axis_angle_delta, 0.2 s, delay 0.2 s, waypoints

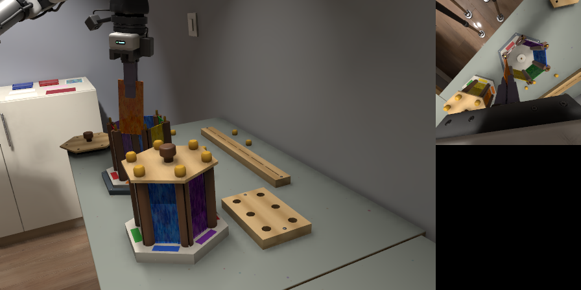R 591 -5 226, -11 5 -99, 38 93 1, 1. Base. Camera 551 -798 388, 25 90 -35, 96 -29 -5

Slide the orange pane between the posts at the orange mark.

position: -1.4 0.4 -2.0; rotation: -0.40 -0.91 0.00 4.5; gripper: 0.0
base: 0.0 0.0 0.0
